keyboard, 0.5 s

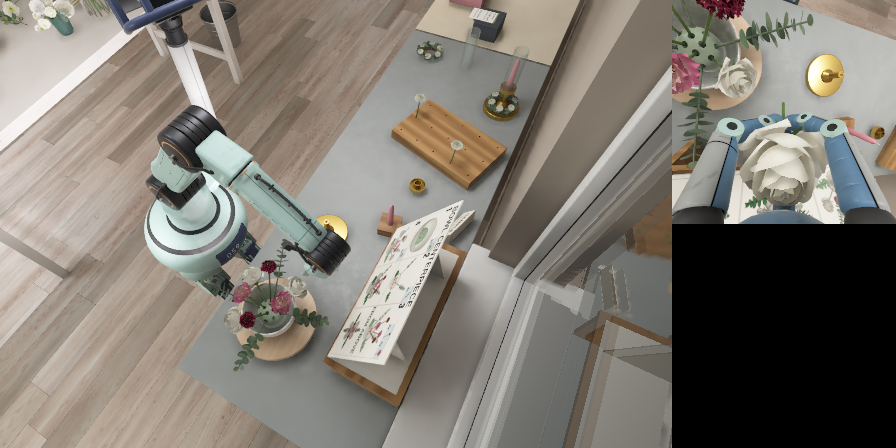R -112 994 454, -17 93 33, 77 -8 63, 2, tips 0 -10 143, 7 4 143, -8 4 144. Base. Camera 1236, -6 87 50, 100 7 0

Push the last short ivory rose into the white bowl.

> d9 r24 s98 i2 q6 l2 x2
